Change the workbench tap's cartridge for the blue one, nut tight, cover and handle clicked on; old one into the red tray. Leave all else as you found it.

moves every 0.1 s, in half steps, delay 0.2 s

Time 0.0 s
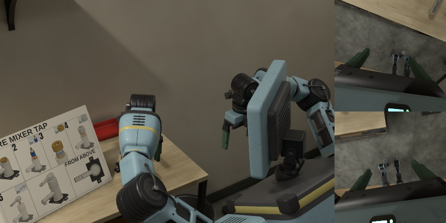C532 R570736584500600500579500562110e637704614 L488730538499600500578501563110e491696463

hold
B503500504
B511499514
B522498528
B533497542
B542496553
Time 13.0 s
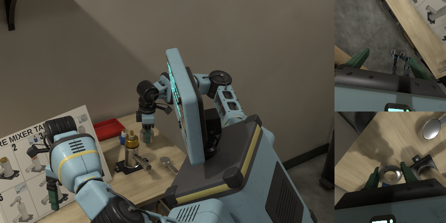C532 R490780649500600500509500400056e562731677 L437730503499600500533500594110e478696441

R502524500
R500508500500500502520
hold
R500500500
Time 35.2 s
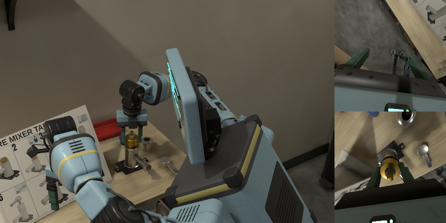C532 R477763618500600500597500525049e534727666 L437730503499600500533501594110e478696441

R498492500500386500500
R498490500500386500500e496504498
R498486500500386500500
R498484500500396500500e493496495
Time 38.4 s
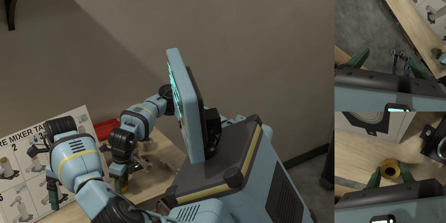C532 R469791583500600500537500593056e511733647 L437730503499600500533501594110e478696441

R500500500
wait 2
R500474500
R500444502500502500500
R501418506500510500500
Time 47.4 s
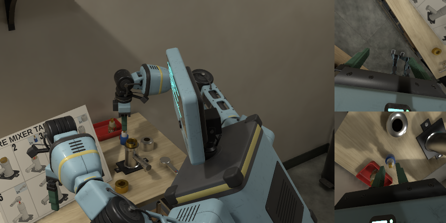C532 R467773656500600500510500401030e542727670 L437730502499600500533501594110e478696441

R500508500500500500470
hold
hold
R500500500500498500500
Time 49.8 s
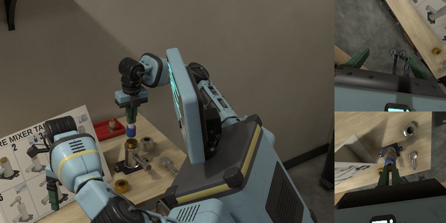C532 R476742620500600500589500546009e534716662 L437730502499600500533501594110e478696441

hold
hold
hold
hold
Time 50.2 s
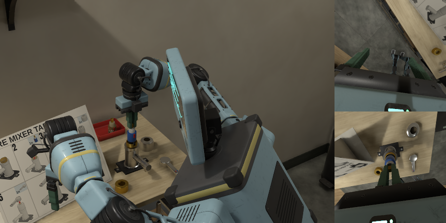C532 R477746618500600500584500555009e534717662 L437730503499600500533501594110e478696441

R502502502
R502506502
R500508500
R500510500
R500510500
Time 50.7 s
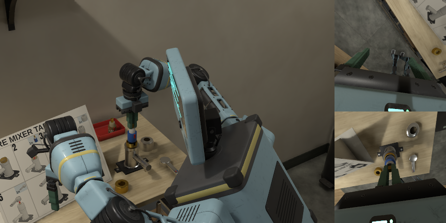C532 R477746619500600500584500555009e534718662 L437730503499600500533501594110e478696441

R500510500
R500510500
R500510500500500498500
R500510500
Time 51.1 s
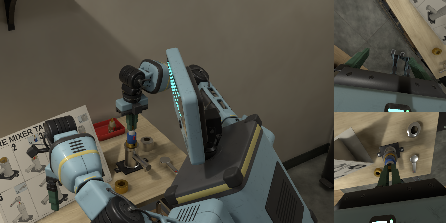C532 R477749619499600500584500555009e534719663 L437730503499600500533501594110e478696441

R502512500
R502510500
R502510500
R502510500
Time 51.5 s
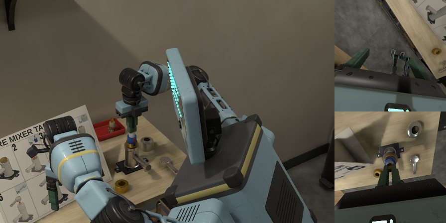C532 R477751619500600500584500555009e534720663 L437730503499600500533501594110e478696441

R502510500
R502510500
R502512500
R502512500
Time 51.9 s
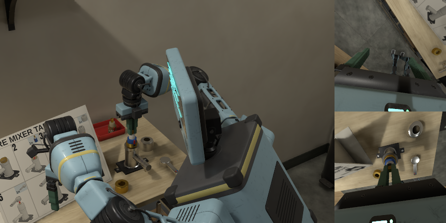C532 R477754619500600500584500555009e535721664 L436730503499600500533501594110e478696441

R502508500
R500500500
hold
hold
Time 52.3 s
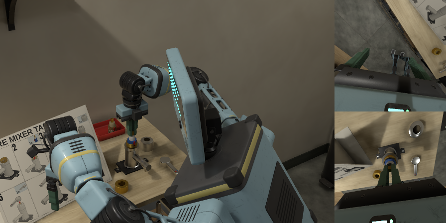C532 R477755619500600500584500555009e535722664 L437730502499600500533501594110e478696441

hold
hold
hold
R502500500500500500521
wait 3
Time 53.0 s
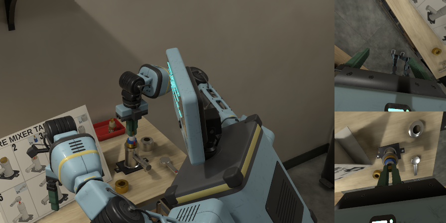C532 R477755619500600500584500555017e534722664 L437730503499600500533501594110e478696441

hold
hold
R500474500500500500538
R498452496500498500500
R496452478500492500500
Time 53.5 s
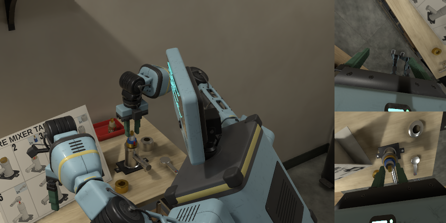C532 R477754619500600500584500555030e534722664 L437730503499600500533501594110e478696441

R492472461500482500500
R487504439500472500500
R483536421500464500500e454504467
R483554415500460500500e452510465
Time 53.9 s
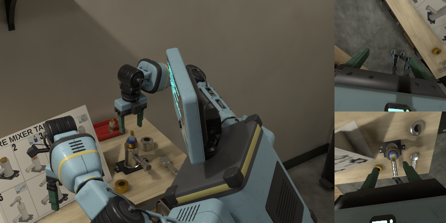C532 R476746614500600500580500560068e531718660 L437730503499600500533501594110e478696441

R483560417498458500500
R485570423498458500500
R489578435500460500500
R490584451500462500500
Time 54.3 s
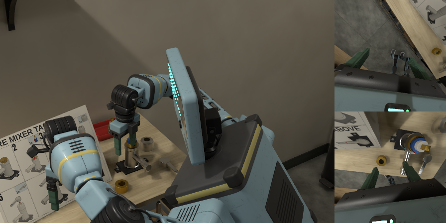C532 R472756596500600500559500581068e520720653 L437730502499600500533501594110e478696441

R494586464498466500500
R498574480498478500500e488536497
R499552492498490502500e496522498
R500528498
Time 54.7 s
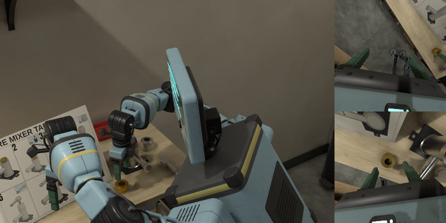C532 R470776584501600500531500595068e512730648 L437730503499600500533501594110e478696441

R500510500500500500500
hold
hold
R500520500
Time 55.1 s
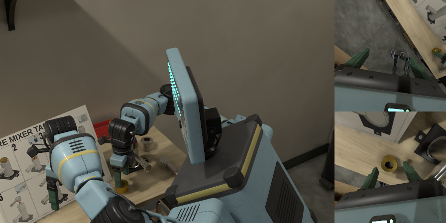C532 R470782584500600500529500596068e512733648 L437730503499600500533501594110e478696441

R498538498
R498542498
R500534496
R500522498
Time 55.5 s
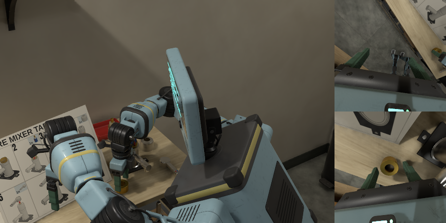C532 R469786584500600500529500596068e511736648 L437730503499600500533501594110e478696441

R500510498500500500460
R500502500500498500460
R500500500500498500460
R500500500500500500460
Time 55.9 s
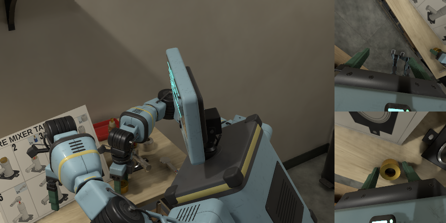C532 R469791583500600500529500596058e511738648 L437730503499600500533501594110e478696441

R500500500500500500490
R500500500500500500490
R500500500500500500490
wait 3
R500472500
R498442502500498500500
R500414504500494500500e506454499
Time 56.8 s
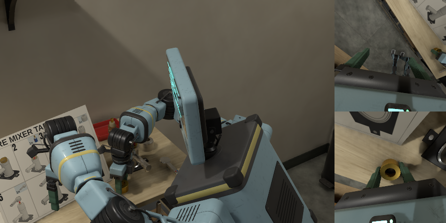C532 R469791583500600500528500596049e511738648 L437730503499600500533501594110e478696441

R501400510500488500500e512446499
R505398526500480500500e519450506
R509404541500472500500
R510410557500470500500
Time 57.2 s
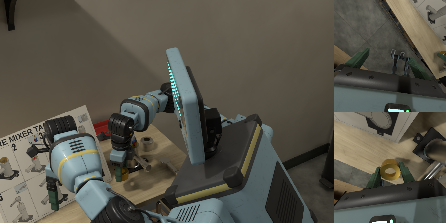C532 R469774584500600500523500597049e512729647 L437730503499600500533501594110e478696441

R514422569502470500500e547454529
R515428579502468500500e554456532
R517436585500468500500e548482535
R517448585500472500500e542496534
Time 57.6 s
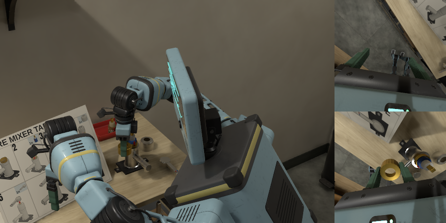C532 R472754596500600500501500600049e520721652 L436730503499600500533501594110e478696441

R515464577502474500500e537498528
R510498555502478500500
R508532533500480500500
R504552518500484500500
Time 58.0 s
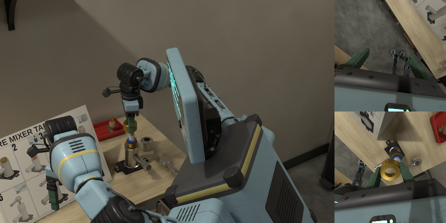C532 R476744612500600499481500598049e530718660 L437730503499600500533500594110e478696441

R501556506500488500500
R500552500500492500500
R500546498
R500528500
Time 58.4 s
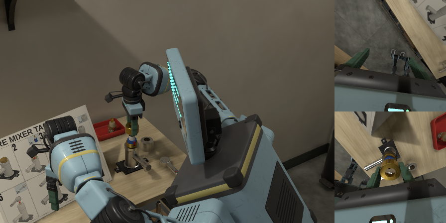C532 R477752619500600500467500594049e533725664 L437730503499600500533501594110e478696441

R500510500
hold
hold
hold
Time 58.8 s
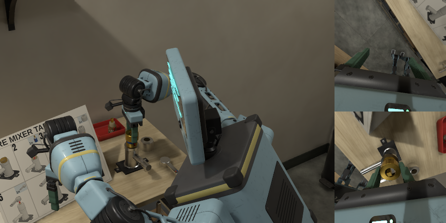C532 R477759619500600500465500594049e533728665 L437730503499600500533501594110e478696441

R500500500
R500502498
R500504496
R500506498
R500506500500498500500
R500508500
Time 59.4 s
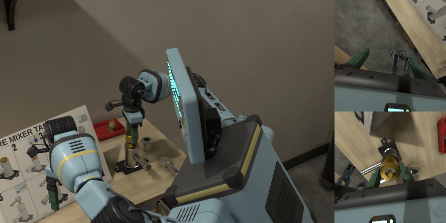C532 R477760618500600500465500594049e533728665 L437730503499600500533501594110e478696441

R500508498
R500510500
R500510500
R500508500
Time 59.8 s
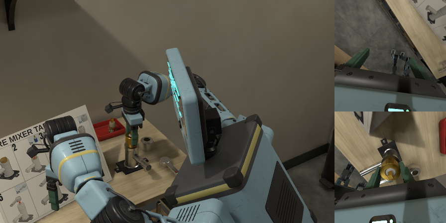C532 R477761618500600500465500594049e533729666 L437730503499600500533501594110e478696441

R500508500e504496502
R500508500
R500506498
hold
